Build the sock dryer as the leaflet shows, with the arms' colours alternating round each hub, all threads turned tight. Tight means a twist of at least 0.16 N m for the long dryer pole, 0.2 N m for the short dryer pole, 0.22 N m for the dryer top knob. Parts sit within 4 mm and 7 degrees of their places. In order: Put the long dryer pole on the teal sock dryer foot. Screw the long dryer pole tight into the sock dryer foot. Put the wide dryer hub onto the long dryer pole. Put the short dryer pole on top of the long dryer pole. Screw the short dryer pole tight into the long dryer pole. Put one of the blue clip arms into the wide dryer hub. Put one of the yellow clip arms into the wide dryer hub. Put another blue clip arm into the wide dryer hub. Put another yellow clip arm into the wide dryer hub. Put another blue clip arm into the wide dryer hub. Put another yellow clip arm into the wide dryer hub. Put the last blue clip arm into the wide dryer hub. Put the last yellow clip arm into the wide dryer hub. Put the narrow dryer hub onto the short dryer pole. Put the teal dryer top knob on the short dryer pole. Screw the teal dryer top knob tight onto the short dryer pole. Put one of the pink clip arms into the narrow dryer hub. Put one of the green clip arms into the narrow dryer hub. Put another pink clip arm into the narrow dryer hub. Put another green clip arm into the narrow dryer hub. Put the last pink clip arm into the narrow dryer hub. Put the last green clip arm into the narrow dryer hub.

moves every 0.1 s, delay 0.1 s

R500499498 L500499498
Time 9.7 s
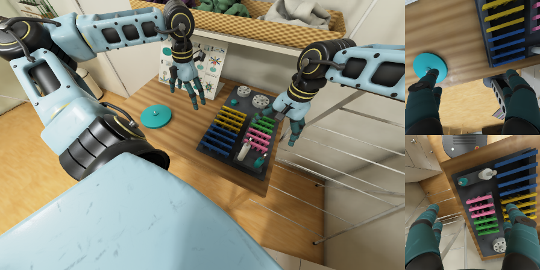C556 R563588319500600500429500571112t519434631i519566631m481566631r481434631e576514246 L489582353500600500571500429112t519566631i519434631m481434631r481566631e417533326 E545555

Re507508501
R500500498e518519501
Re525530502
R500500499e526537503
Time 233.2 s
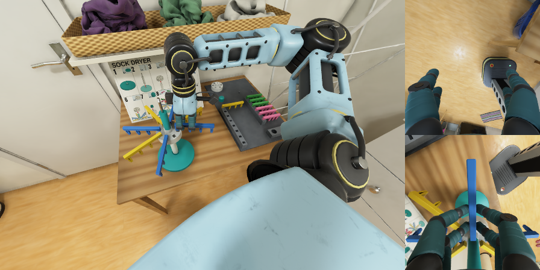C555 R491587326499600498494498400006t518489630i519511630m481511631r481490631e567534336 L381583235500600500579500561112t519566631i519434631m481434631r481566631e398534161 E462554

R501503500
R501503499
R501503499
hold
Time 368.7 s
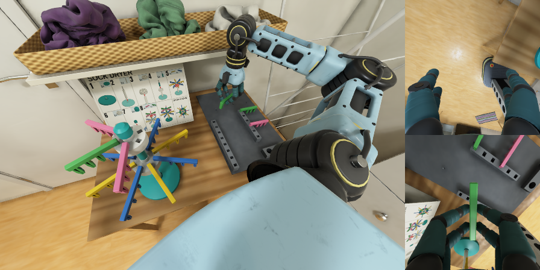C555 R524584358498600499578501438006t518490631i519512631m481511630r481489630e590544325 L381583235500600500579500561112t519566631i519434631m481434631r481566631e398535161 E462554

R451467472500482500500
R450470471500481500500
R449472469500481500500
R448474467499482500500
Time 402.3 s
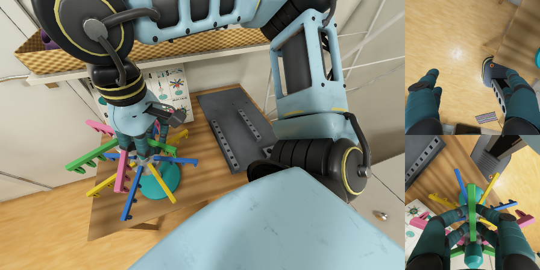C555 R474564293498600500464499407005t518489630i519510630m481511630r481489630e542512330 L381583235500600500579500561112t519566631i519434631m481434631r481566631e398535161 E462554

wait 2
Rt501521489i501467478m501468479r501532479
Rt500510496i500483492m500483492r500517492
Rt499500500i500501500m500501500r500499500
R502499500t499498500i500502500m500502500r500498500
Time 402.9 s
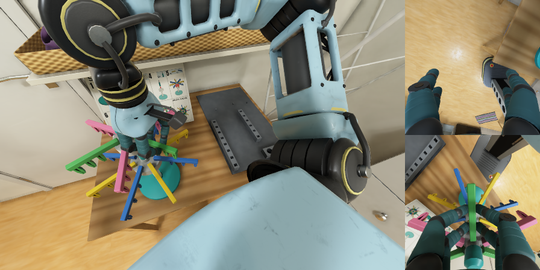C555 R474564293497600500464499407006t518488630i519510631m481511630r481489630e542512330 L381583235500600500579500561112t519566631i519434631m481434631r481566631e398535161 E462554

Rt500496500i500504500m500504500r500496500
Rt501488500i500513500m500512500r500488500
R501497499t501475500i500526499m500525500r500476500
R501489499t501470501i500532500m500532501r500468501
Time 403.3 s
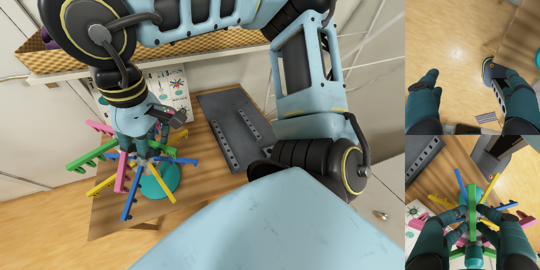C555 R474564293498600500464499407017t518482630i519516631m481516630r481484630e542512330 L381583235500600500579500561112t519566631i519434631m481434631r481566631e398535161 E462554

R501480500
R503474504m500514500
R506471509
R511471519
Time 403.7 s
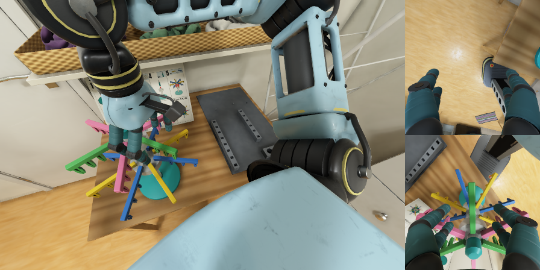C555 R474559293498600500463499407076t519453631i519546631m481546631r481454632e543511329 L381583235500600500579500561112t519566631i519434631m481434631r481566631e398535161 E462554

R516473529
R520479537500500499500
R523484542
R525492546
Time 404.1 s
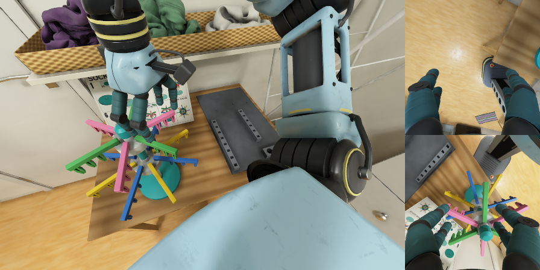C555 R480548304498600499464498407079t519453631i519548631m481548631r481452631e552513330 L381583235500600500579500561112t519566631i519434631m481434631r481566631e398535161 E462554

R527497550501500499500
R529501555
R531501557501500498500
R529500553e523514501
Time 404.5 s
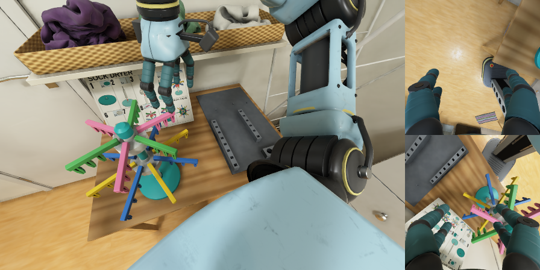C555 R489547322498600499464498407079t519453631i519548631m481548631r481452631e562520332 L381583235500600500579500561112t519566631i519434631m481434631r481566631e398535161 E462554

R525499546e518509499
R519498535
R514498525
R509499513501500499500
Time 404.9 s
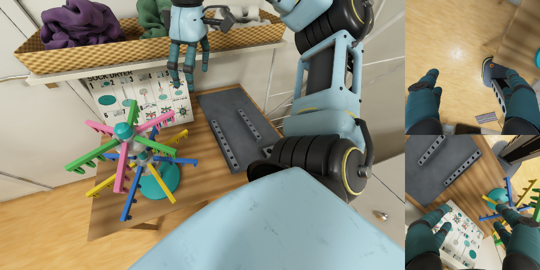C555 R497546337499600499464499407079t519453631i519548631m481548631r481452631e568523332 L381583235500600500579500561112t519566631i519434631m481434631r481566631e398535161 E462554

Re502497498
R502500501
hold
hold
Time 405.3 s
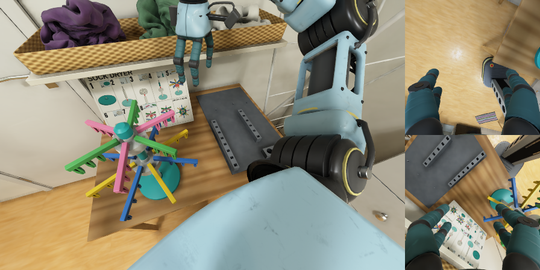C555 R499546340500600499464500407079t519453631i519548631m481548631r481452631e568522331 L381583235500600500579500561112t519566631i519434631m481434631r481566631e398535161 E462554

hold
hold
hold
hold
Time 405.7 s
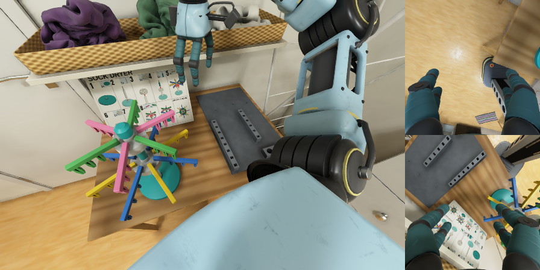C555 R499547340500600500464500407079t519453631i519548631m481548631r481452631e568522331 L381583235500600500579500561112t519566631i519434631m481434631r481566631e398535161 E462554

hold
hold
hold
hold
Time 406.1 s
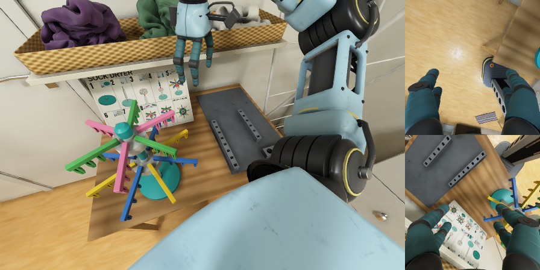C555 R499546340500600500464500407079t519453631i519548631m481548631r481452631e568522331 L381583235500600500579500561112t519566631i519434631m481434631r481566631e398535161 E462554

done
